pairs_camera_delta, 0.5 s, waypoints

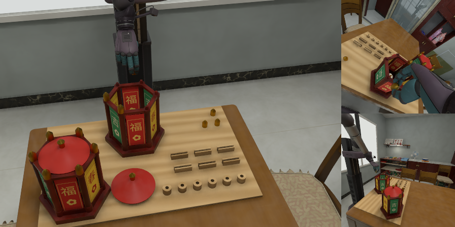R -131 -160 1281, 0 76 65, 12 65 -75, 15, tips 15 30 124, 24 60 126, 7 60 125, -10 42 61, -21 40 55. Base. Camera 1756, 0 -76 -65

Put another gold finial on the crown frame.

position x=-59 y=+27 z=-26 rotation rx=+0.4 ry=-2.8 rz=-2.4 grip=-15 thumb thumb_x=+0 thumb_y=+6 thumb_z=-1 index index_x=-1 index_y=-3 index_z=-1 middle middle_x=+0 middle_y=-2 middle_z=-1 ring ring_x=+0 ring_y=+0 ring_z=+0 little little_x=+1 little_y=+0 little_z=+1 | base forward=+0 left=+1 turn_left=+0.0
